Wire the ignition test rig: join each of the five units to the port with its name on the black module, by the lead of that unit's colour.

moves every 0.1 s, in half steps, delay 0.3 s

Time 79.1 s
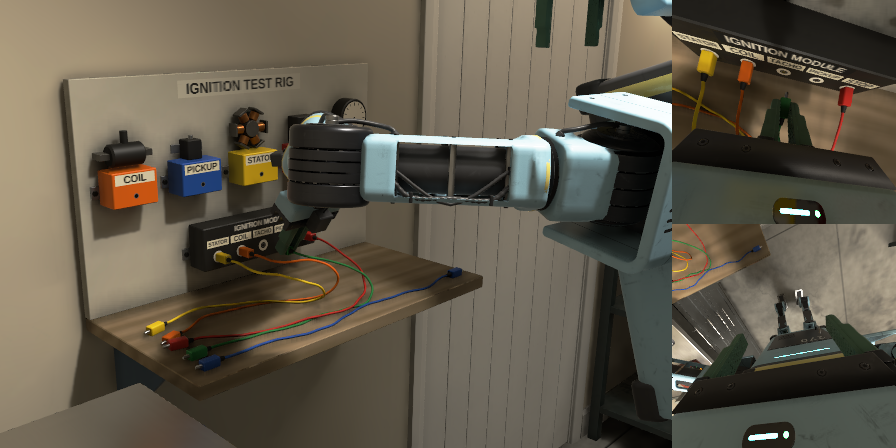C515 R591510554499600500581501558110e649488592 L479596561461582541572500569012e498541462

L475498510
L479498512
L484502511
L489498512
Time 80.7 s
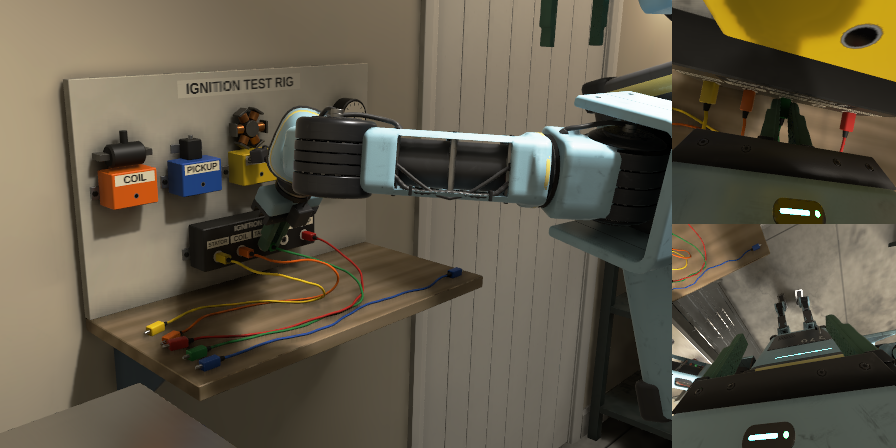C515 R592509553499600500581501558110e650488592 L471595566462584539572501569012e499540469

L504498499
hold
hold
L503498498500500500510
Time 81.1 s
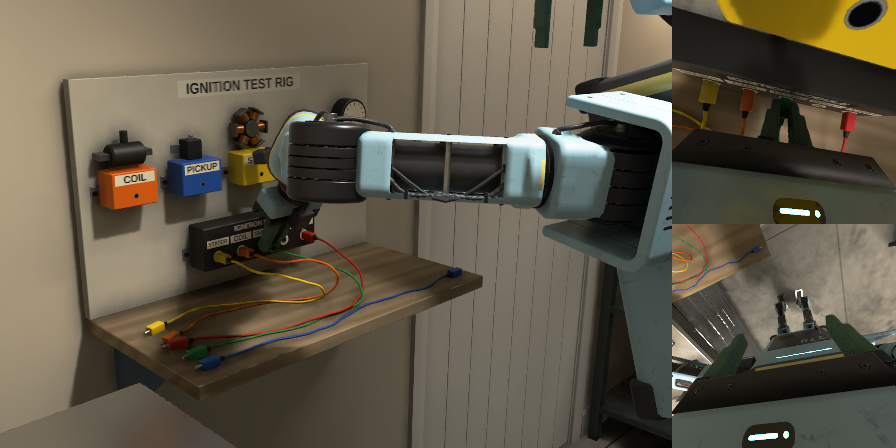C515 R590510554499600500581501558110e650488592 L471596566460582541572500569012e498540466

hold
hold
hold
hold
hold
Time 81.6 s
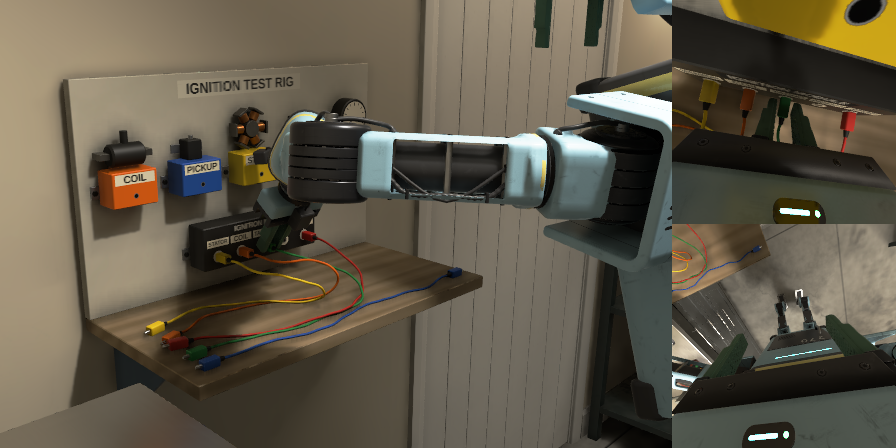C515 R591510554499600500581501558110e650488592 L471595566460582541572501569022e498540466

hold
L502500499
hold
L502498499500502500500
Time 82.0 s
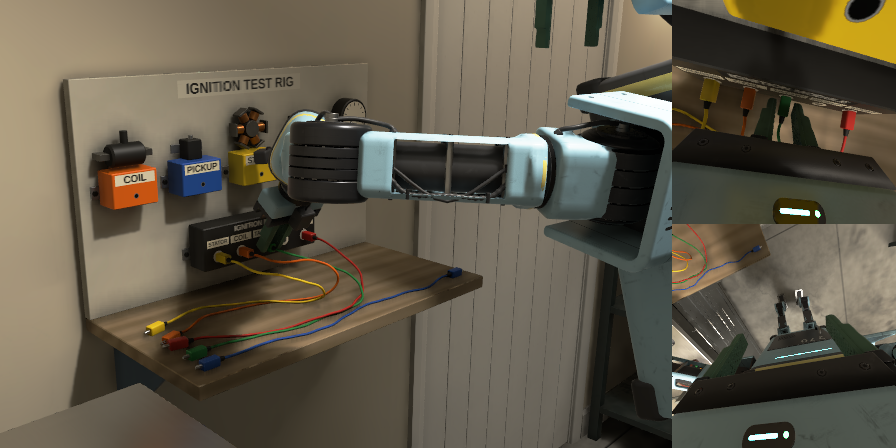C515 R591510554499600500581501558110e650488592 L471595565460582541572500569022e498540466

L513480491500506500500e501486484
L527460483502512499500
L546456485502522499500
L561464494500532500500
